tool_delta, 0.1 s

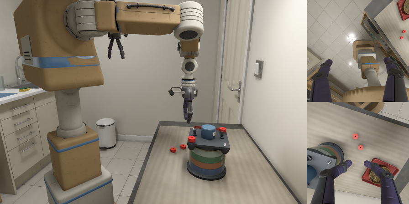R 149 296 822, 0 100 0, -6 0 100, 30, tips 0 -23 146, 0 23 147. L -215 23 1125, 0 100 0, 65 0 -76, 126, tips 0 75 146, 0 -74 147. Base. Camera 467, 0 25 97, 100 2 0

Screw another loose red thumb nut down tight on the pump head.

R510510541499501474501t500500500i500500500 L500500500
